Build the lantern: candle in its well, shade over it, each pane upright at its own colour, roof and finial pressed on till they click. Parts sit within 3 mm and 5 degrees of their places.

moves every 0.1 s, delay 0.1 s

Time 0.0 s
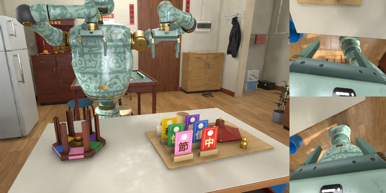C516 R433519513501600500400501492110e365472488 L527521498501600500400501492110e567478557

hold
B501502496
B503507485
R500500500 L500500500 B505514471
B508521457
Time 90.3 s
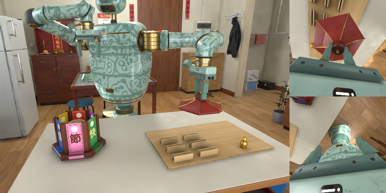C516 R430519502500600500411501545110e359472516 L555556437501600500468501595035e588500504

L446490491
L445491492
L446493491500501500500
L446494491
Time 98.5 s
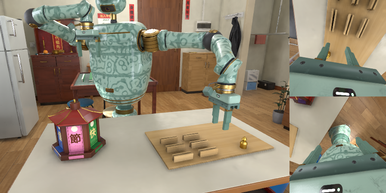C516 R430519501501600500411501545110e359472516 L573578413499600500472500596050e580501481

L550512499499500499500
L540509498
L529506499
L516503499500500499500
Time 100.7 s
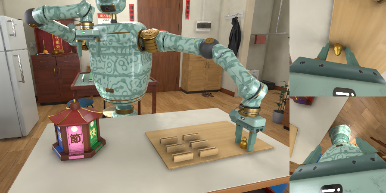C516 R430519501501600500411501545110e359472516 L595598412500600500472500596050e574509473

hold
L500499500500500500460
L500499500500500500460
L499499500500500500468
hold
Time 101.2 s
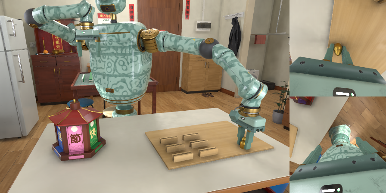C516 R430519501501600500411501545110e359472516 L595598412500600500472500596025e574510473

L499493501
L496481501
L487469501
L473462501
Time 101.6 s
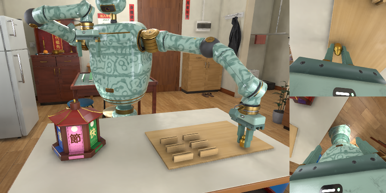C516 R430519501501600500411501545110e359472516 L594594412500600500472500596025e575508475

L461462501
L454466501
L451471502
L449474502
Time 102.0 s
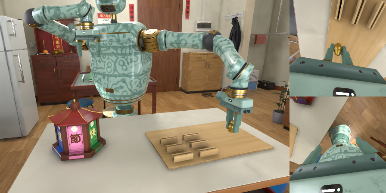C516 R429519502501600500411501545110e359472516 L580579413501600499472501596025e580501481

L447476502
L446478502
L445480502501500501500
L445481502
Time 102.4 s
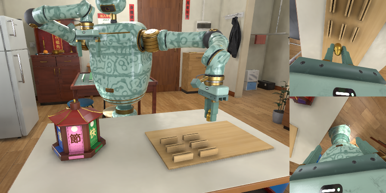C516 R430519501501600500411501545110e359472516 L558569413501600499472501596025e580500481

L445483502
L445484502e487505479
L445485502e483504475
L445485502e480503474
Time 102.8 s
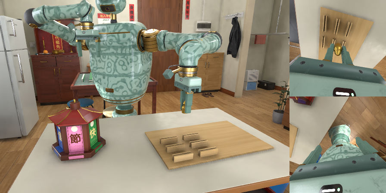C516 R430519501500600500411501545110e359472516 L535562414501600500472501596025e575502474

L445486502e478502473
L444487502
L445488502
L444489502
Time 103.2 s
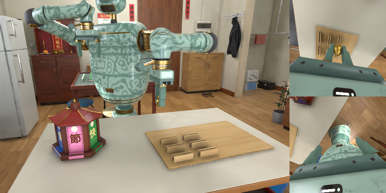C516 R429520501501600500411501545110e359472516 L512556414500600499472501596025e566503463

L444489502
L444490502
L444491502
L445492502
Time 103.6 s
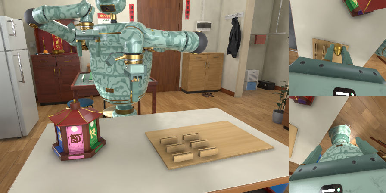C516 R429519501500600500411501545110e359472516 L488552415500600500472501596025e550503451

L445492502
L444493502
L444493502
L444494502
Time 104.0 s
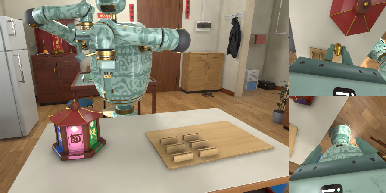C516 R430519501500600500411501545110e359472516 L464548416500600500472500596025e531501443

L449496501
L456497501
L466498501
L477499501
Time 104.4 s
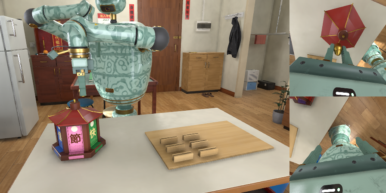C516 R429519501501600500411501545110e359472516 L443547417500600500472500596025e511499441

L488499500
L496499500
hold
hold
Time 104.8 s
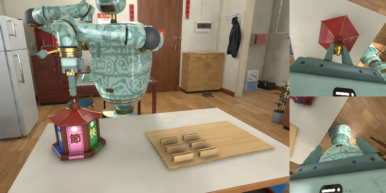C516 R429519501501600500411501545110e359472516 L436546417500600499472500596025e504498441

hold
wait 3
L502504501
L502508501501500499500
L502512501
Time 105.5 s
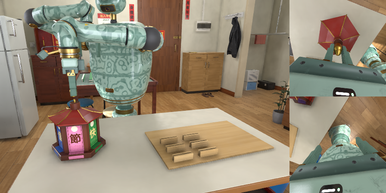C516 R429519501501600500411501545110e359472516 L436548417500600500472500596025e505499441

L501513501500500500500
L500513501
L500512500
L500511500
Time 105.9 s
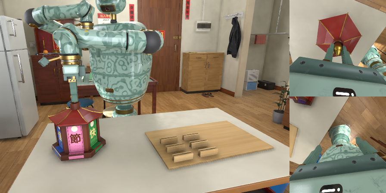C516 R429519502501600500411501545110e359472516 L437553417500600500472500596025e505502441

L501511500
hold
L501512500
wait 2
L501508500
L501504500
